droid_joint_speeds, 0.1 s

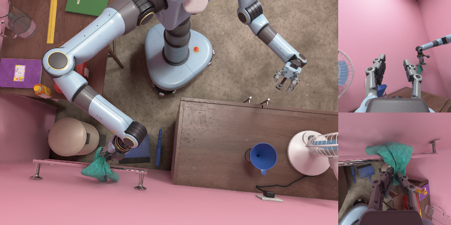R joints -3 104 104 65 -98 59, 360 -678 1034, -13 -64 -76, -66 -52 55, 6. L joints 36 -3 65 125 -80 -104, 584 37 1054, 9 -79 61, -94 -26 -20, 48. Torso joints 378. Camera 497 -477 2055, -11 9 -99, 64 77 0

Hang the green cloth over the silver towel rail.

[-0.28, -0.18, 0.21, -0.61, 0.10, 0.65, 0.94, 0.00, 0.01, -0.01, 0.01, -0.01, 0.00, 0.54, 0.000]
